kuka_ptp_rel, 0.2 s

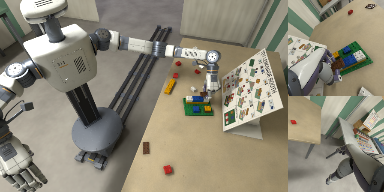R joints 76 59 -41 109 -112 100 -142, 540 -315 273, 0 0 -100, 100 0 0, 96, tips 15 -12 123, 21 106 124, 4 106 125, -13 107 122, -28 104 102. L joints 62 52 -32 44 84 -83 -56, 629 528 63, -5 -3 -100, -80 61 2, 16, tips 17 -25 107, 17 -67 107, 6 -45 63, -10 -43 56, -22 -41 51. Torso joints 580. Base. Camera 922 -151 838, -52 40 -76, 64 77 -3

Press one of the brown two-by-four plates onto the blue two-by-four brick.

L: PTP_REL {A1 0.08, A2 -1.05, A3 0.08, A4 -1.09, A5 0.45, A6 -0.82, A7 -2.72}
L: GRIP(0.7)
